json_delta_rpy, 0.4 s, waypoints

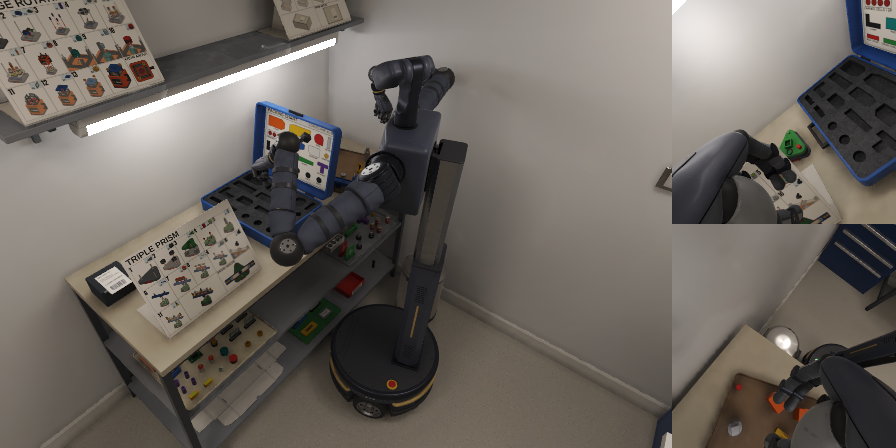R 270 -644 280, 36 -24 -90, -87 26 -41, 29, tips 14 25 124, 24 69 125, 6 69 125, -10 41 66, -21 39 60. L 436 202 386, 0 0 -100, -94 34 0, 21, tips 15 -29 125, 24 -65 125, 7 -65 125, -10 -41 66, -21 -39 60. Base. Camera -131 1249 1192, 24 -73 -64, -95 -32 2

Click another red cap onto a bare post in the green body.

{"right": {"position": {"x": -22.0, "y": -41.4, "z": -147.0}, "rotation": {"roll": 6.4, "pitch": 20.0, "yaw": 1.0}, "thumb": {"thumb_x": 0.2, "thumb_y": -0.1, "thumb_z": 0.0}, "index": {"index_x": 0.0, "index_y": 0.1, "index_z": 0.0}, "middle": {"middle_x": 0.0, "middle_y": 0.1, "middle_z": 0.0}, "little": {"little_x": 0.3, "little_y": 0.0, "little_z": 0.1}}, "left": {"position": {"x": 0.6, "y": -0.4, "z": -0.1}, "rotation": {"roll": 0.0, "pitch": 0.1, "yaw": 0.0}, "grip": 0.23, "thumb": {"thumb_x": -0.1, "thumb_y": 0.5, "thumb_z": 0.2}, "index": {"index_x": 0.1, "index_y": -0.4, "index_z": 0.4}, "middle": {"middle_x": 0.0, "middle_y": 0.1, "middle_z": -0.1}, "little": {"little_x": -0.6, "little_y": -0.1, "little_z": -0.5}}}
